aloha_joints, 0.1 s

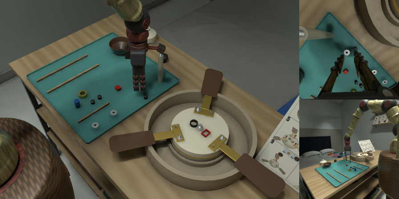R joints -13 26 37 84 0 33 -129, 594 135 63, 0 0 -100, -62 -79 0, 35. Torso joints 254. Base. Camera 135 -542 868, 40 54 -74, 79 -61 -1
[-0.232, 0.455, 0.646, 1.470, 0.005, 0.568, -2.250, 0.26, 0.254, 0.000, 0.000, 0.000]

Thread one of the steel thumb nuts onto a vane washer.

[-0.232, 0.485, 0.639, 1.439, 0.005, 0.570, -2.250, 0.26, 0.254, 0.000, 0.000, 0.000]
